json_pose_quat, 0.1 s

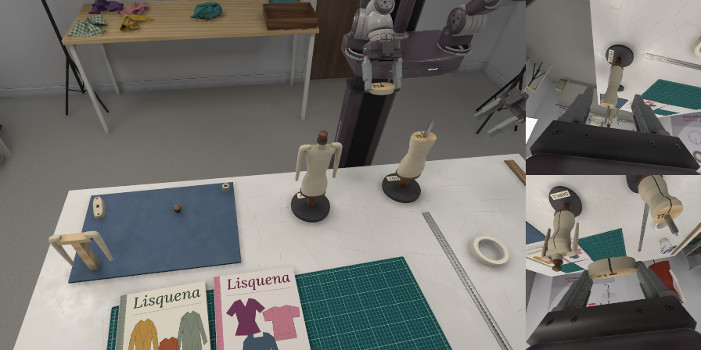R 424 -262 424, 68 -1 -74, 1 100 -1, 78. L 477 100 293, -4 -67 -74, 100 1 -7, 69. Base. Camera 1254 -717 975, -68 8 -73, 11 99 1
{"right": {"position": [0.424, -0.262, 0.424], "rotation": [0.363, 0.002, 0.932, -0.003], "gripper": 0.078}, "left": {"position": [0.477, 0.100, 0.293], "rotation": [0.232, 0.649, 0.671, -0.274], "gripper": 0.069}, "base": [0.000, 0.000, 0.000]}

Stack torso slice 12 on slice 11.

{"right": {"position": [0.424, -0.259, 0.424], "rotation": [0.364, 0.002, 0.932, -0.003], "gripper": 0.069}, "left": {"position": [0.477, 0.102, 0.293]}, "base": [0.000, -0.005, 0.000]}
